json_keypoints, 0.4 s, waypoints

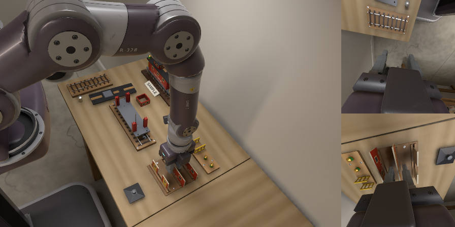R 423 -252 843, 0 0 -100, -100 1 0, 25. L 286 325 972, 0 -1 -100, -100 1 0, 57. Base. Camera 128 -558 1563, 42 52 -75, 84 -54 10
{"right": {"points": [422.9, -251.1, 963.4, 445.2, -251.7, 843.4, 400.6, -251.4, 843.4]}, "left": {"points": [285.7, 325.9, 1092.4, 246.9, 325.5, 972.5, 324.3, 325.0, 972.4]}, "base": [0.0, 0.0, 0.000]}

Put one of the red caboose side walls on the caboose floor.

{"right": {"points": [421.6, -251.0, 963.9, 431.9, -251.6, 843.9, 411.9, -251.5, 843.8]}, "left": {"points": [285.3, 326.2, 1092.4, 246.6, 325.7, 972.4, 324.0, 325.2, 972.4]}, "base": [-0.1, 0.0, 0.000]}
